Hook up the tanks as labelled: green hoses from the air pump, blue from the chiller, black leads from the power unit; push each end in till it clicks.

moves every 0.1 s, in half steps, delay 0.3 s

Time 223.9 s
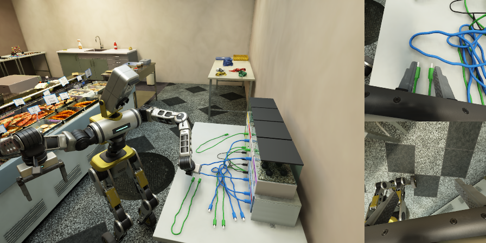C527 R374641393500600500432500426110e321619429 L513710495525574562593500463032e496642527

hold
L502500499
hold
L501502502500500500497
L505510513
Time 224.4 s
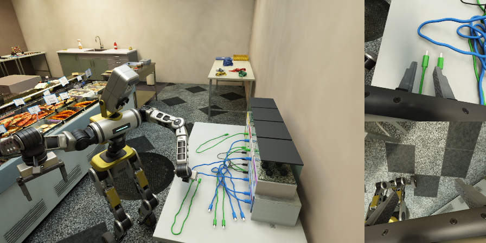C527 R374641393500600500432500426110e321619429 L509715491523574563594500465032e492646523

L511524524
L514542533498498501500
L513552532
L509548520
L504532507
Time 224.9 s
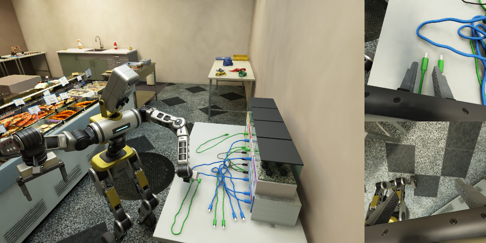C527 R374641393500600500432500426110e321619429 L511720495523574563594500466029e495648526

L501516502
hold
hold
L500504500500500500471
hold
hold
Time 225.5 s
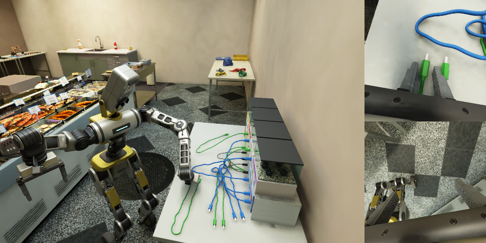C527 R374641393500600500432500426110e321619429 L512727498522575563594500466029e495652527

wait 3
L498488501
L496472500500502500500
L481454487498510501500
L460448474495518503500
L438462459493526504500
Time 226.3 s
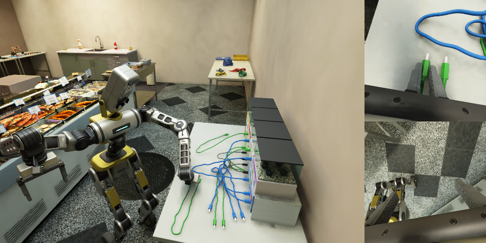C527 R374641393500600500432500426110e321619429 L512726498522574563594500466014e495652527

L424482455493532504500
L423488474491536505500
L437482503491538505500
L472474544492538507500
L505470573493536508500
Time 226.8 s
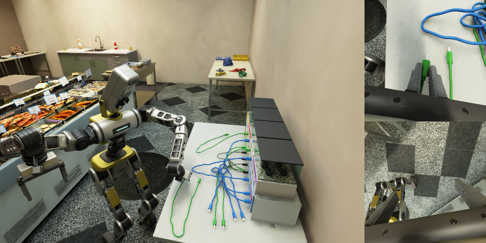C527 R374641393500600500432500426110e321619429 L500717491532578554586500449014e494644525

L526470586493536508500
L532472590495536507500e538460616
L536472588496536509500e528464627
L537472587496536509500e517474635
L537472587498538508500e506486648
